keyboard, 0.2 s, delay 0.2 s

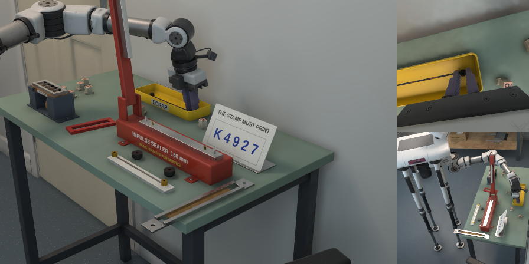R -20 587 1504, 14 98 11, 67 -1 -74, 15. Base. Camera 609, 0 40 92, 100 1 0

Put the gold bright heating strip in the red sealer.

> r11 z13
